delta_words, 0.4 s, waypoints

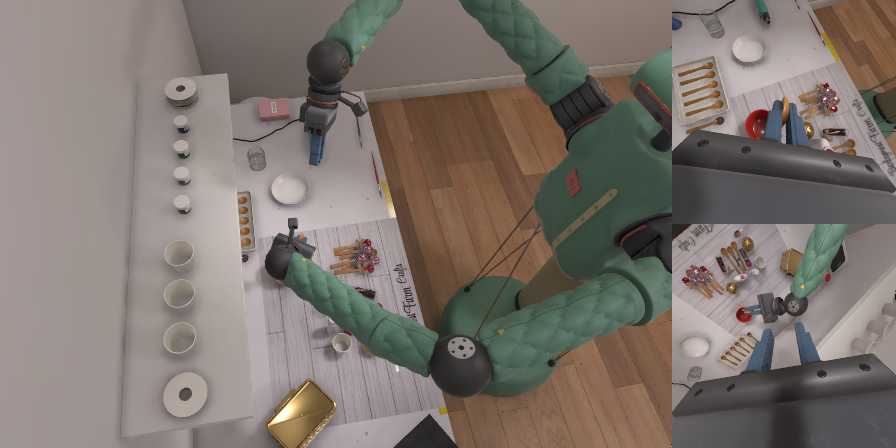R -23 888 694, -12 88 -47, -21 -48 -85, 31. L -72 1269 686, 17 71 69, 93 11 -35, 7. Camera 2304, 2 86 50, 100 -2 0

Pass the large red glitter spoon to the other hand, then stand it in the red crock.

R left 1 L left 19 down 64 away 6 tipaway 0 close 7
